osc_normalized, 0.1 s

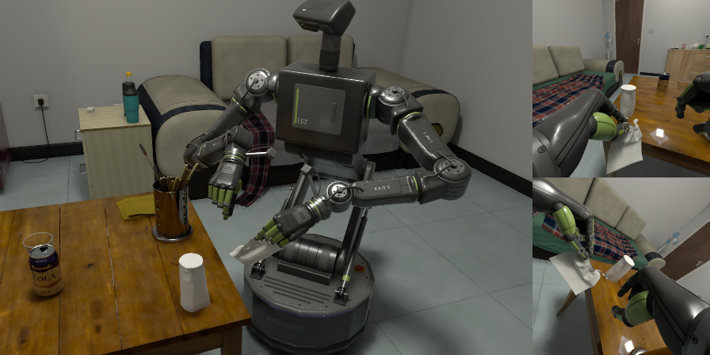R 472 -122 703, 27 5 -96, 95 15 28, 9, tips 15 30 124, 15 64 126, 6 43 74, -10 41 66, -21 39 60. L 529 2 698, 14 -69 -71, -94 13 -32, 0, tips 14 -40 125, 16 -52 126, 7 -45 64, -11 -42 57, -22 -41 52. Camera 1427 360 1323, -84 -33 -43, -39 92 5

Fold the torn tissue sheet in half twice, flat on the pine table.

[0.020, 0.014, 0.020, 0.002, -0.008, 0.013, 0.81, 0.000, 0.000, 0.000, 0.000, 0.000, 0.000, 0.000, 0.000, 0.000, 0.000, 0.000, 0.000, 0.000, 0.000, 0.000, -0.007, -0.001, 0.006, 0.002, -0.010, -0.005, 0.99, 0.000, 0.000, 0.000, 0.000, 0.000, 0.000, 0.000, 0.000, 0.000, 0.000, 0.000, 0.000, 0.000, 0.000, 0.000]
